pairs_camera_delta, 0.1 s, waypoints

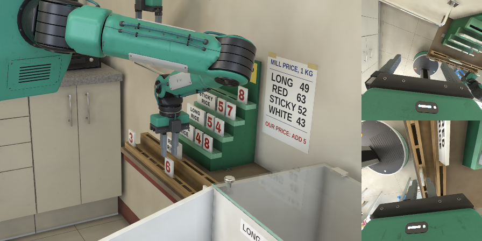R -36 96 1555, -3 95 31, 88 -12 46, 24. L -120 -332 1874, -3 95 31, 62 26 -74, 110. Base. Camera 675, 2 -95 -31

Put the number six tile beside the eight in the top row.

R: position x=+0 y=+18 z=+7 | L: position x=+0 y=+0 z=+1 rotation rx=+0.0 ry=+0.0 rz=-0.1 | base forward=+0 left=+0 turn_left=+0.0
